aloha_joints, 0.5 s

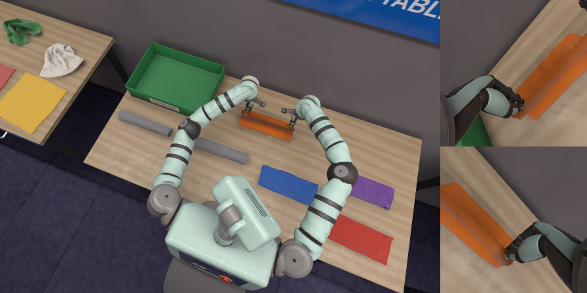R joints 116 40 -104 62 131 -79 65, 650 -108 102, -41 0 -91, 91 0 -41, 0, tips 12 32 105, 15 44 106, 3 42 106. L joints 88 30 -40 63 99 -123 82, 644 103 104, -41 0 -91, -91 1 41, 0, tips 13 -33 104, 22 -39 105, 3 -42 105. Torso joints 155. Base. Camera 83 13 1122, 32 13 -94, 38 -93 0
[1.531, 0.530, -0.700, 1.103, 1.725, -2.152, 1.436, 0.00, 0.013, -0.033, 0.104, 0.022, -0.039, 0.105, 0.003, -0.042, 0.105, 2.031, 0.695, -1.814, 1.075, 2.287, -1.383, 1.136, 0.00, 0.012, 0.032, 0.105, 0.015, 0.044, 0.106, 0.003, 0.042, 0.106, 0.155, 0.000, 0.000, 0.000]

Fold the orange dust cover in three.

[1.530, 0.529, -0.700, 1.101, 1.719, -2.148, 1.431, 0.00, 0.015, -0.050, 0.098, 0.016, -0.030, 0.100, 0.004, -0.038, 0.102, 2.033, 0.698, -1.814, 1.080, 2.284, -1.381, 1.137, 0.00, 0.014, 0.053, 0.098, 0.016, 0.031, 0.101, 0.004, 0.037, 0.103, 0.155, 0.000, 0.000, 0.000]
